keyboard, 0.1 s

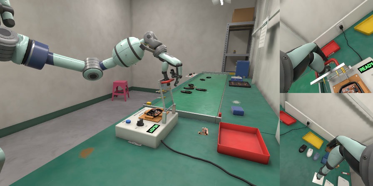R -238 -49 267, 0 100 0, 87 0 -49, 96, tips 15 -12 123, 21 106 124, 4 106 125, -13 107 122. L 141 126 693, 4 100 -1, -87 5 50, 7, tips 15 -31 124, 16 -62 126, 7 -43 74, -10 -40 66. Camera 349, 0 24 97, 100 0 0

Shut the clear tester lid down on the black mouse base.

L> a12 f3 w7 k1 l1
